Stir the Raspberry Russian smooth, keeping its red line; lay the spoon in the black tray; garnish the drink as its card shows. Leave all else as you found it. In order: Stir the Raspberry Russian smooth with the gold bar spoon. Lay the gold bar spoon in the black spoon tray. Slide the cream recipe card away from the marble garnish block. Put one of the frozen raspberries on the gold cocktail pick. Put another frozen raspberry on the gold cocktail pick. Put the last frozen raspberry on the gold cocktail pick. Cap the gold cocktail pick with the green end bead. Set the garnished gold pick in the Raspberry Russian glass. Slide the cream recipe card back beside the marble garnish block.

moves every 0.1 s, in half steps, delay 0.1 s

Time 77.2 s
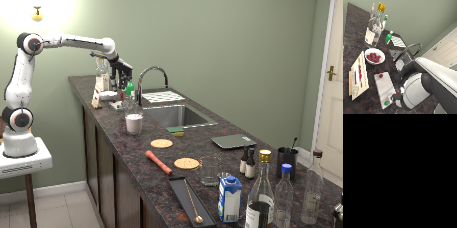C517 R425629803499600500544500590044t521534676i534599678m509599678r486557594l469556585e339554703

R458554575503512499500
R475558567503508497500
R486554557505506498500
R494542533
R498526510503502499500
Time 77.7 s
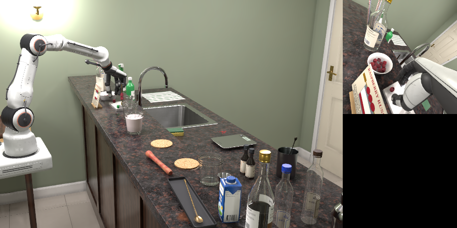C517 R417644822500600501552499585044t521534676i534599678m509599678r486557594l469556585e340556711

R499510497
hold
hold
hold
hold
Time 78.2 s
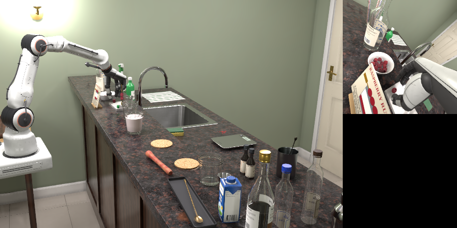C517 R417646822501600502553498585044t521534676i534599678m509599678r486557594l469556585e341556712

R500518496t500505500i500496500m500495500
R501534494t500510500i500490500m500489500
R501532494499500502500t500511500i500489500m500488500
R500516496t500510500i500489500m500488500
R500506496t500509500i500491500m500495500
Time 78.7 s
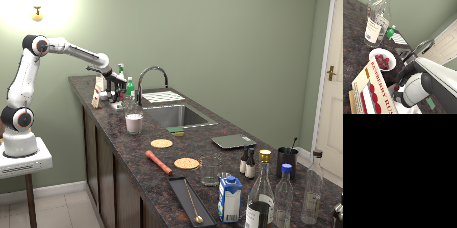C517 R417652822500600501553499585023t522544676i534588678m509587678r486557594l469556585e342557713

Rt500503500i500496500m500495500
R501504498t500504500i500497500
Rt500506498i499497499m500498499
Rt501520494i498491497m500492496r500501497l501500497
Rt503532488i497486494m499487493r500500496l501501496
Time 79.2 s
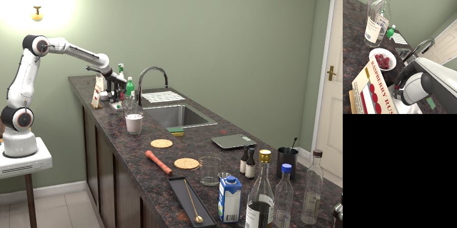C517 R417652822499600501553499585010t521550676i533581678m509580677r486557593l470556584e342557714

R499500497i497485494r500500496
R499490497t504527490m499489495r500500496l501501496
R502476496t504526491r500500496
R507450490t504524491i498486495m500490496r500501496l501501497
R513430481t504522492i498487496m500491496r500501496l500501497
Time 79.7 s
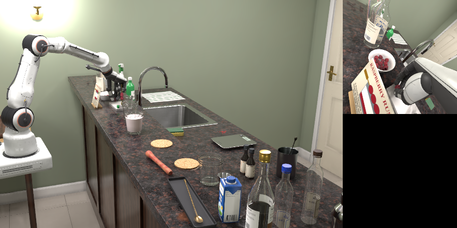C517 R418647822500600501553499585007t520552676i534581677m509579677r486558586l470557578e341556712

R522416470t504520493i498488496m500492496r499501496l500501497
R530412463t504518494i497490496m499493496r499501496l500501497
R532414457500502500500t504515495i498492497m499494497r499501497l500501497
R534418452t504513496m499495498r500502497
R538426444503500499500m500495498
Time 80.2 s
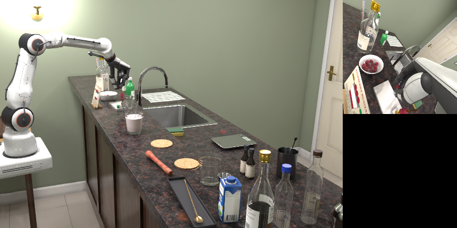C517 R424627813500600502553498585007t521552676i534581678m508579676r486559581l469559573e340555707

R539436436r500502499l500500499
R537460431
R534484434501500498500
R524498450503498499500
R513504466
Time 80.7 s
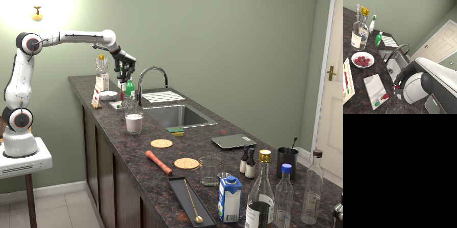C517 R435616796501600505552495585007t521551676i534581678m509579676r486561580l469559572e338553700

R505504485
Rt503510497i498492497m500497499
Rt503508498i498493498m500498500
R499498497m500498499
hold
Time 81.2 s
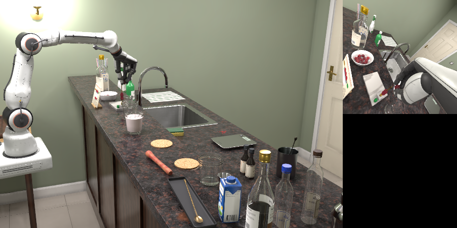C517 R436617795501600505552495585008t521551676i534581678m509579677r486561580l469559572e338553700

Rt503508498i498494498
Rm500499500
Rt503507498
R496498498
R490500502t500505499i500496499m500497499
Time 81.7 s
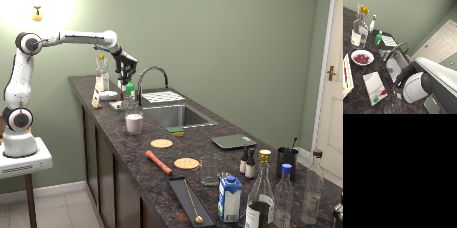C517 R436617794501600505552495585004t523553676i533578677m509579677r486561580l469559572e338553700

R484500506
R483498508m500497499
R486498507t498496501i501505501m500504501r500496514l502496512
R489500504
R496502500l501498509
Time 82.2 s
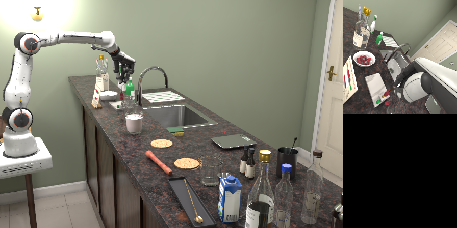C517 R433617797501600505552495585003t522555676i534578677m509579677r486557588l470556579e337553700

R499506497
R499510497
R499510497
R499510497
R500510496
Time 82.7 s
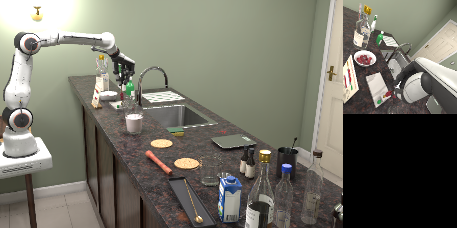C517 R432620797501600505552495585008t521552676i534581678m509581678r486557593l470555584e337553700

R499512497
R499522497
R499534497
R499538497
R499536497501500498500
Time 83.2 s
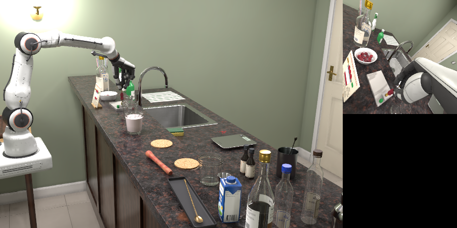C517 R433626797501600505552496585008t521552676i534581678m509581678r486557593l470555584e337553700

R497528497
R497514497
R499504497
hold
hold
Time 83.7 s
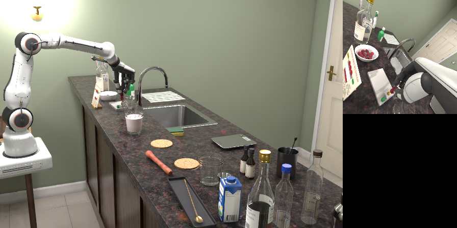C517 R432632797502600505552495585008t521552676i534581678m509581678r486557593l470555584e338553700

hold
Rt500493500i500507500m500507500
Rt500488500i500512500m500512500
Rt500484500i500516500m500516500
Rt500488500
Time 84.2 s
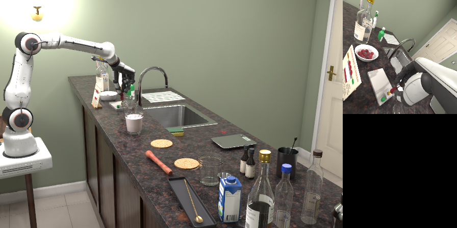C517 R432632797502600505552495585032t521540676i534593678m509593677r486557593l470555584e338553700

hold
hold
hold
hold
R504494495
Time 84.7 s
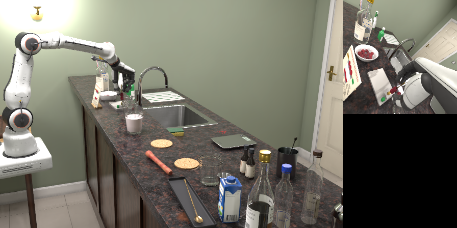C517 R432632797502600505552495585044t521534676i534598678m509599677r486557593l470555584e338553700

R514488489
R524476480
R535466474
R535464474
R527470479
